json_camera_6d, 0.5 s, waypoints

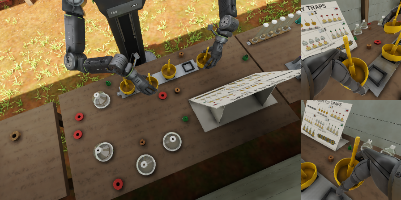R 4 -80 827, 50 8 86, 52 77 -37, 81, tips 14 -14 102, 18 84 106, 3 80 105, -10 78 102, -23 79 90. L 296 -217 883, -42 35 84, -3 -93 37, 81, tips 13 13 102, 18 -84 106, 3 -79 105, -11 -77 102, -23 -77 91. Base. Camera 841, -8 -38 -92
{"right": {"position": [0.004, -0.080, 0.827], "rotation": [0.698, -0.628, -0.344, 0.517, 0.774, -0.365], "gripper": 0.081, "thumb": [0.014, -0.014, 0.102], "index": [0.018, 0.084, 0.106], "middle": [0.003, 0.080, 0.105], "ring": [-0.010, 0.078, 0.102], "little": [-0.023, 0.079, 0.090]}, "left": {"position": [0.296, -0.217, 0.883], "rotation": [-0.907, -0.129, -0.402, -0.033, -0.928, 0.372], "gripper": 0.081, "thumb": [0.013, 0.013, 0.102], "index": [0.018, -0.084, 0.106], "middle": [0.003, -0.079, 0.105], "ring": [-0.011, -0.077, 0.102], "little": [-0.023, -0.077, 0.091]}, "base": [0.000, 0.000, 0.000]}

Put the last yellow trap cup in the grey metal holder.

{"right": {"position": [-0.010, -0.132, 0.881], "rotation": [0.738, -0.557, -0.381, 0.429, 0.823, -0.372], "gripper": 0.068, "thumb": [0.014, 0.000, 0.106], "index": [0.017, 0.076, 0.108], "middle": [0.003, 0.072, 0.105], "ring": [-0.010, 0.078, 0.102], "little": [-0.023, 0.079, 0.090]}, "left": {"position": [0.219, -0.220, 0.896], "rotation": [-0.890, -0.011, -0.455, -0.186, -0.903, 0.387], "gripper": 0.067, "thumb": [0.013, -0.002, 0.106], "index": [0.018, -0.078, 0.107], "middle": [0.003, -0.070, 0.105], "ring": [-0.011, -0.077, 0.102], "little": [-0.023, -0.079, 0.090]}, "base": [0.000, 0.000, 0.000]}
